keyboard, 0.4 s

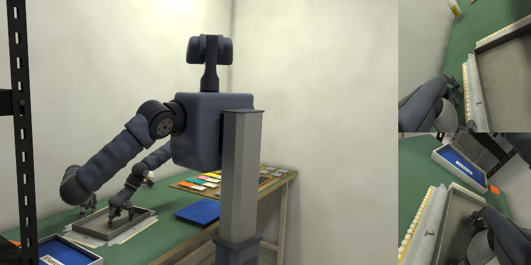R -307 566 1231, -1 100 0, -72 -1 -70, 55, tips 15 -1 124, 15 93 125, 6 43 75, -10 40 66, -22 39 60. L -465 573 1310, -2 99 -11, -11 -11 -99, 39, tips 15 -10 116, 15 -84 116, 6 -43 75, -10 -40 67, -22 -39 60. Base. Camera 583, 0 15 99, 100 -3 0

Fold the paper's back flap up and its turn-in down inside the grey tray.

R> x15 thumb 0 1 1 L> d4 r1 s2 x1
